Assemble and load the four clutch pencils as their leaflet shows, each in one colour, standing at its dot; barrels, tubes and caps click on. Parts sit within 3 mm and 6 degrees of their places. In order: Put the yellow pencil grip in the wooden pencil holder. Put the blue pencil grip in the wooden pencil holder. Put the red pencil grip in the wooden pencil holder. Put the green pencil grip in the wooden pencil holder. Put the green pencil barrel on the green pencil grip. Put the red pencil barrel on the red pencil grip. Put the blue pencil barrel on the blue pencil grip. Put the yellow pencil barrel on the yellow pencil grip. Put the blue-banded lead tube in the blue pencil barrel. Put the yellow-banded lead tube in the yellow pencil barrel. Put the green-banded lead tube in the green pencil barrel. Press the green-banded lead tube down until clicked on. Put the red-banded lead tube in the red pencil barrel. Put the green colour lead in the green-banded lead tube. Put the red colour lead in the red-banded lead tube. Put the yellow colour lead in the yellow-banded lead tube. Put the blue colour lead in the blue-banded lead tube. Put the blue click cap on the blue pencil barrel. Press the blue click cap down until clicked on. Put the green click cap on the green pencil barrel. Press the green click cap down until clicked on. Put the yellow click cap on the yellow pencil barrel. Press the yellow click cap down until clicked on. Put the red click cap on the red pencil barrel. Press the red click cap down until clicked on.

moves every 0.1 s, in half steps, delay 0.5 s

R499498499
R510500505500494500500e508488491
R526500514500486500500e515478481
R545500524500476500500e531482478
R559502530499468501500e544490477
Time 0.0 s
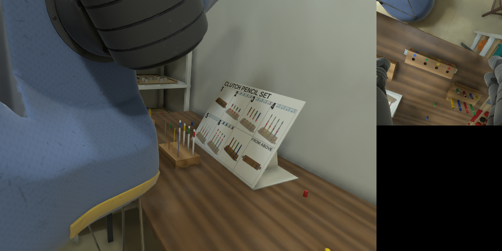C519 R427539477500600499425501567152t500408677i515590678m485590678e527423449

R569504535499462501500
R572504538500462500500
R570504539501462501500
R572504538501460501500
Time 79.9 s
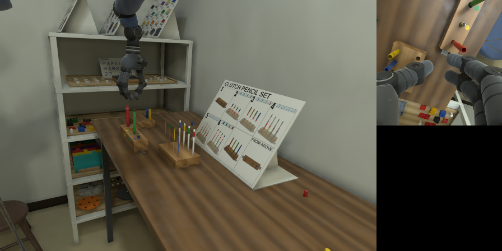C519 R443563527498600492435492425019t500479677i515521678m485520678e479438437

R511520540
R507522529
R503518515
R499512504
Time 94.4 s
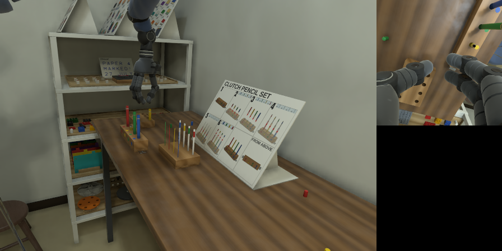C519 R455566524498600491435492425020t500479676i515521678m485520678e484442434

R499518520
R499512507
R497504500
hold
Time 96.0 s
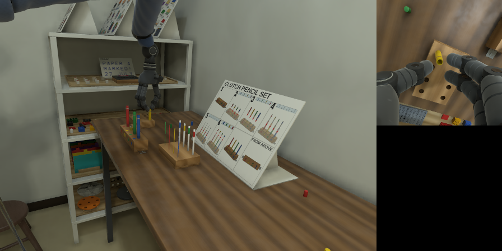C519 R455582544498600493435494424020t500479676i515521678m485520678e475454449

R497498500t500504500m500495500
Rt500504500i500494500
Rt500504500i500494500m500495500
Rt500504500i500494500m500495500
Rt500504500i500494499m500495500
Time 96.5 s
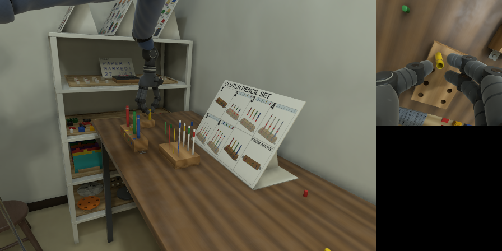C519 R455583544498600493435494424019t500479676i515521678m485520678e476455449

Rt500499500i500499499m500495500
Rm500495500
Rt500503499i500497499m500499499
Rt500507498i500495499m500498499
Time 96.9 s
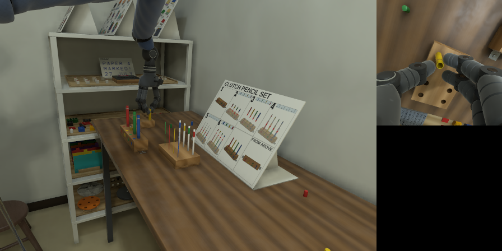C519 R455583544498600493435494424008t500483676i515514678m485514678e476455449

Rt500510497i500493498m500497498
R497496500t500507497i500492497
R498488499t500506498i500491497
R497476497
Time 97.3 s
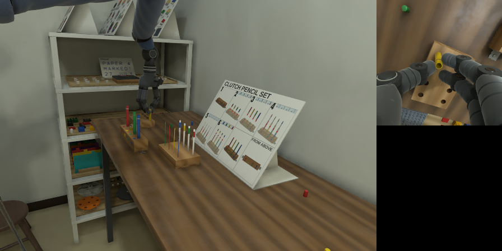C519 R455583544498600493435494424005t500483677i515513678m485508678e476455449

R497460497
R497450497
R493448489
R491450477e502466486
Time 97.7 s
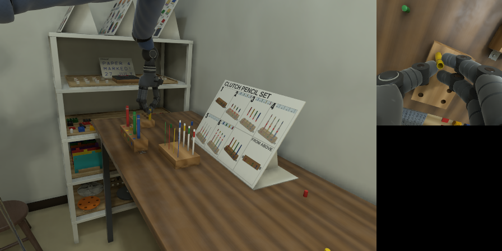C519 R455583544498600493435494424000t500487676i515513679m485506676e476455449

R486456457
R480462439497500500500
R475464421
R472462412496500502500
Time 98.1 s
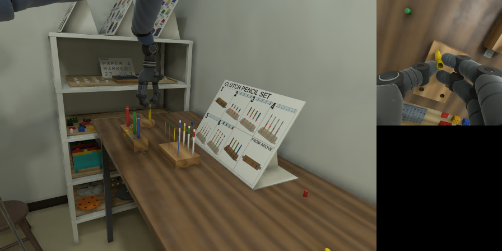C519 R455575543499600493435494424000t500487676i515512679m485506676e476449446

R469464403
R467468405e533472439
R469474412496500502500
R473480423
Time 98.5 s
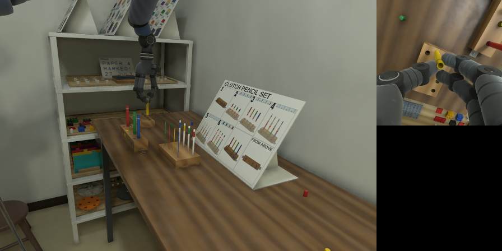C519 R452566533499600493435494424000t500487676i515512679m485506676e481441438

R479488441
R483494452496500502500
R485500462
R489506470
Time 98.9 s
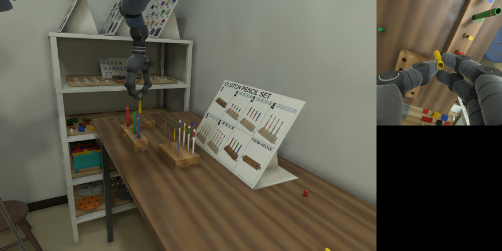C519 R446560514499600492435493424000t500487676i515513679m485506676e488435424

R493510484
R495508493499500502500
hold
Ri500490496
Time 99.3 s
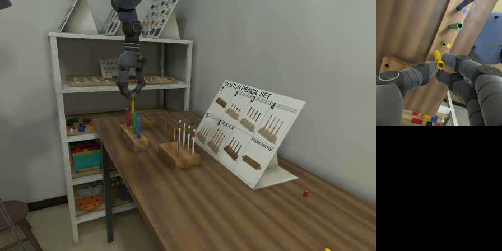C519 R443557501498600491435492424000t500487676i515513679m485506676e492434418

hold
hold
R498514499
R500528497
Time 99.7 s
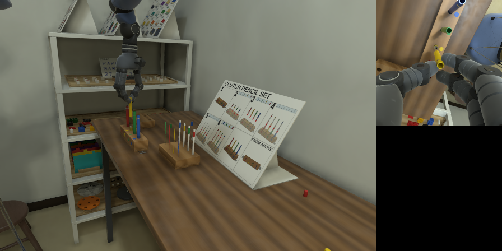C519 R442559498498599490435491425000t500487676i515513679m485506676e493435417

R500534497
R501528498
R498524499e502514507
R496518499
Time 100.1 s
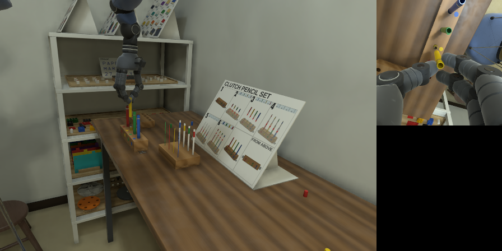C519 R442562498497599490435491425000t500487676i515512679m485506676e493436417

R497512500
R497508500
R497506500
R497506500
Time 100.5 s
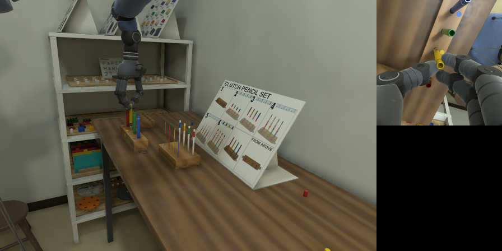C519 R443567497497599490435490425000t500487676i515512679m485506676e495440418

hold
R497502500
hold
hold
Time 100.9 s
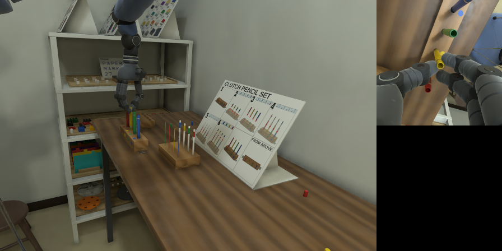C519 R443570497497599490435491425000t500487676i515512679m485506676e495441419

R497502500
R497504500
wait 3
Rt500507497i500487495m500497499
Rt500508497
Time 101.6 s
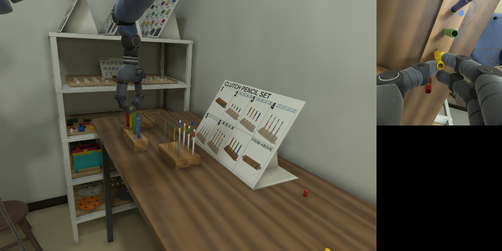C519 R443570498498599490435491425000t500487676i515512679m485506676e495441419

R496504499498500499500
R496506499m500498499
R496508502
R497510500
R497510500498500499500
R497510497
R497508497
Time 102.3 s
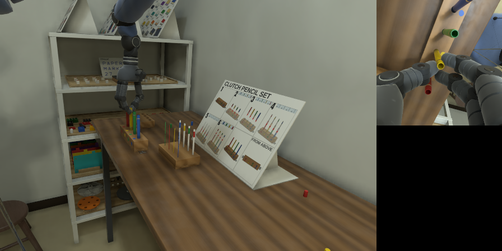C519 R443571498498599489435491425000t500488676i515512679m485503675e494441420

hold
hold
R497498500
hold
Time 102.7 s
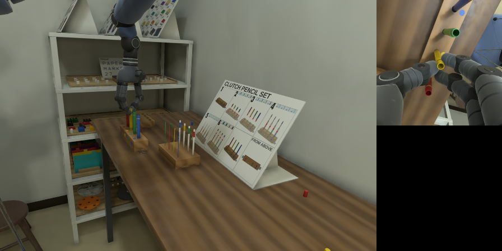C519 R442572498499599489435491425000t500488675i515512678m485503675e494442421

hold
hold
hold
R497498500i500486494
hold
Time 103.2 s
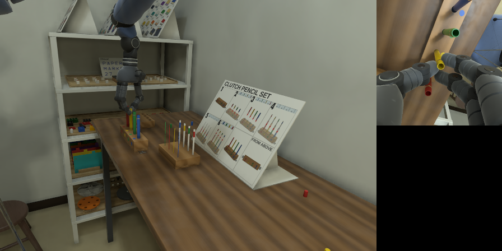C519 R443571498499599489435491425000t500488676i515512679m485503675e494442421

hold
hold
R497498500
hold
hold
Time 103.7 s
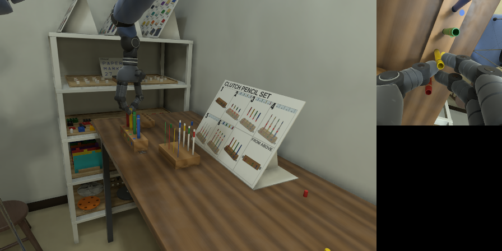C519 R442571498499599489435491425000t500488676i515512679m485503675e494442421

hold
Rt500507497i500487494
Rt500503499i500494498
Rt500499500i500501500m500501500
Rt500498500i500502500m500502500
Rt500497500i500503500m500504500
Rt500496500i500503500m500505501
Rt500494500i500505499m500510501
Rt500496500i500504499m500510502
Ri500502499m500509502
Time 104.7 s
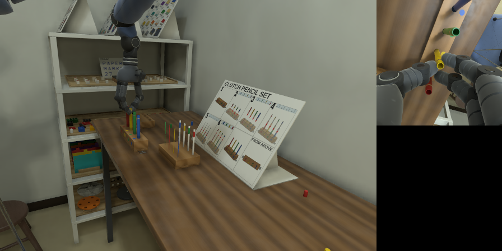C519 R442571498499599489435491425000t500486676i515514679m485503675e494442421

Rm500506502
hold
hold
hold
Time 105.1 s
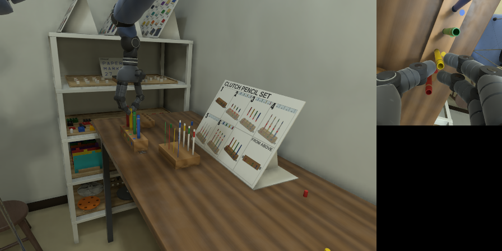C519 R442571498499599489435490425010t500481676i515517678m485510676e494442421

R498500499m500501500
R497504497
R497494497
R497474497501500498500
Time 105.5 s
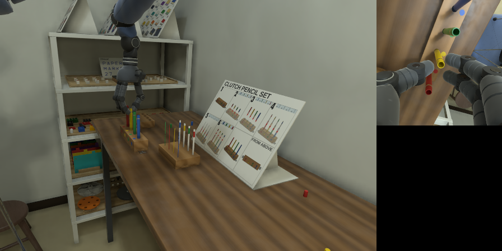C519 R442571498499599489435490425016t500480676i515519678m485518678e494442421

R503452497503500500500
R511442493503500500500
R530452486503500500500
R550472477
R571486468503500500500e527490439
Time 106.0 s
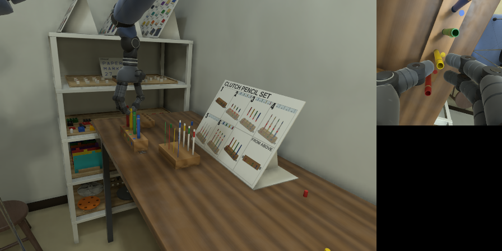C519 R443569497499599489435491425016t500480676i515519678m485518678e494441420

R582494461
R588496457504500498500
R591498456
R591500456504500498500e529504428
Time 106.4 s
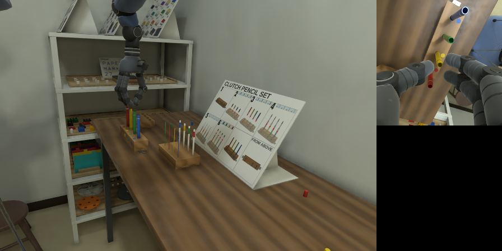C519 R449561495499600491435493424016t500480676i515519678m485519678e497436411

R590502458504498498500
R583504460
R572504464503500497500
R560504472
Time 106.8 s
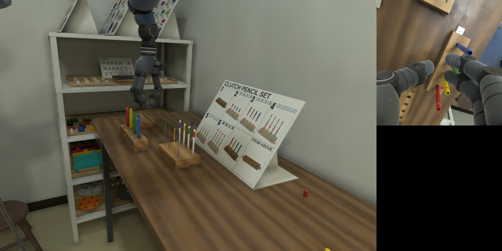C519 R468560486499600494435495424016t500480676i515519678m485519678e504435396

R546502479
R534506484501500498500
R526512485
R516512490e505508491
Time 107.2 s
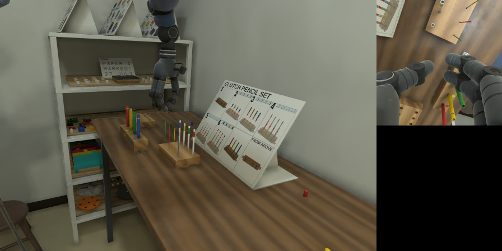C519 R485562478499600496436497424016t500480676i515519678m485519678e509436382

R505508497
hold
R496500502
hold
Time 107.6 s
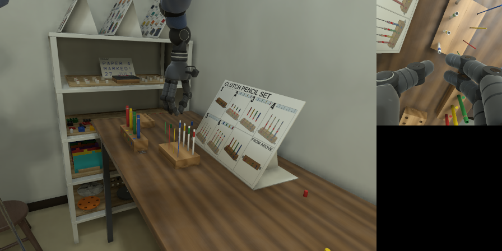C519 R495564474500600497435498424016t500480676i515519678m485519678e511439376

hold
R493508499
R491520498
R491526498500502500500
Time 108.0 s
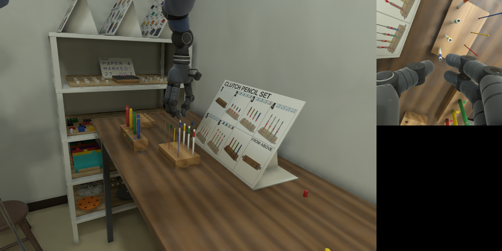C519 R495565474500600497435498424016t500480676i515519678m485519678e511439376

R496526499
R496524499
R497520500
R497510500
hold
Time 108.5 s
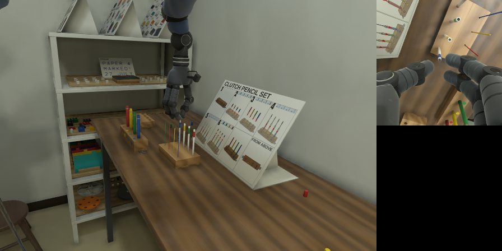C519 R495568474500600497435498424016t500480676i515519678m485519678e512441376

hold
hold
Rt500508500i500490499
hold
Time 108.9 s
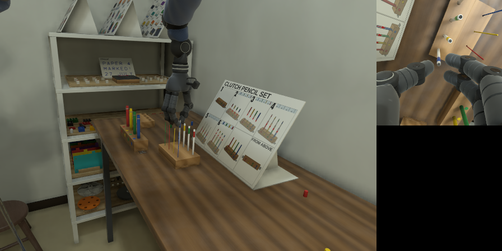C519 R494573474500600497435498424016t500480676i515519678m485519678e513444377

Ri500491499
hold
hold
Rt500501501i500497499
Rt500502501i500496499
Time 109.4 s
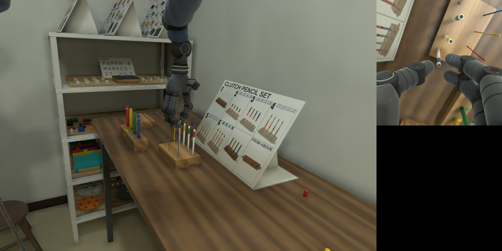C519 R494573474500600498435498424011t500484676i515515677m485519678e513444377

Rt500503501i500495499
hold
Rt500503499
Rt500503497i500496498
hold
R497496500
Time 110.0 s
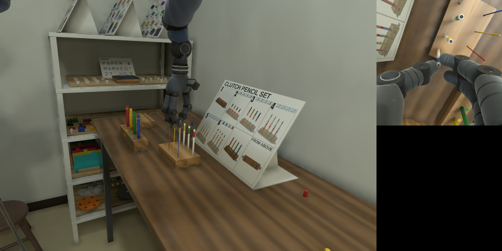C519 R494573474500600498435498424003t500488678i515508677m485519678e513444377

R498486499
R500474497
R497462497e495478488
R496454499
R490448502
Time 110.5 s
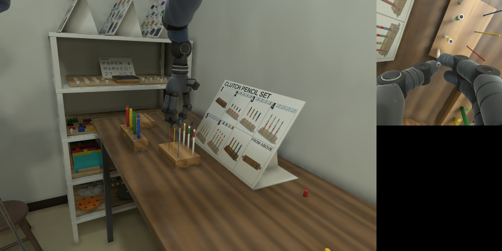C519 R494573474500600497435498424003t500488676i515508677m485519678e513444377

R482446503
R461444503
R439442504
R422436505e480460512
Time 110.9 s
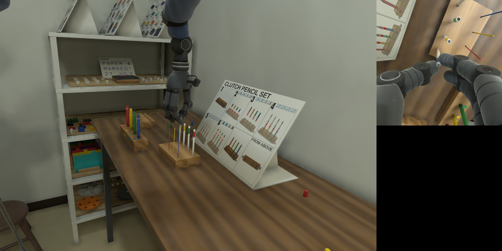C519 R494568473500600498435498424003t500488676i515508677m485519678e511439375

R414430509
R410426508
R411430506e464442515
R418434507499498502500e453426513
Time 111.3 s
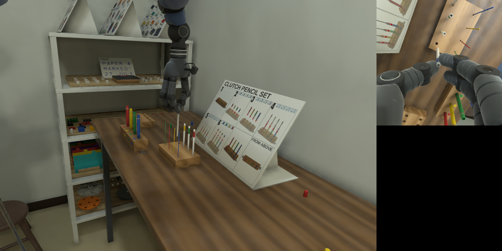C519 R489557473500600498435499424003t500488676i515508677m485519678e509433375

R427442506e460440511
R441452505e478466505
R455464504e488482505
R465480502e493492505
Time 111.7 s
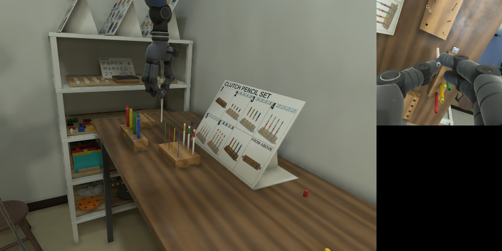C519 R470541475501600498435499424003t500488676i515508677m485519678e502422378

R469490503e496498507
R479498503e501502506
R490502502
hold
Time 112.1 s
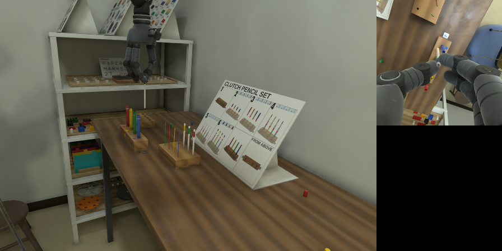C519 R458532476501600498435499424003t500488676i515508677m485519678e495412380

hold
hold
hold
R497514497
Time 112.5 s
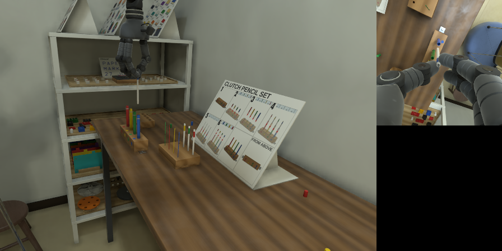C519 R454531476501600497435498424003t500488676i515508677m485519678e494411382

R498532496498500499500
R500540497
R500534497497500497500
R498524499
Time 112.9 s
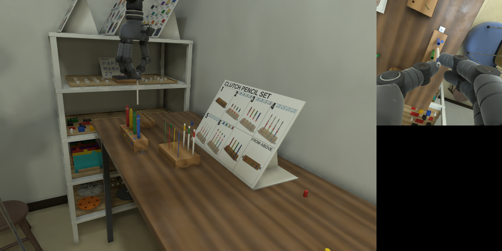C519 R454531476500600497435498424003t500488676i515508677m485519678e494412382

R496518499
R496514499
R497512500
R499516502e505508504
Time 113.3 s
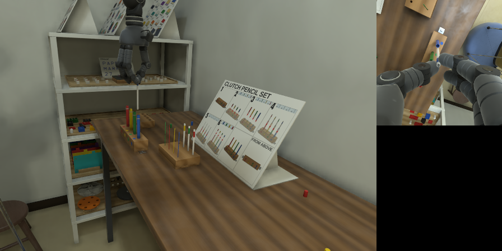C519 R454538475501600496435498424003t500488676i515508677m485519678e496416385

R497522500
R497536500
R497548500
R497558500
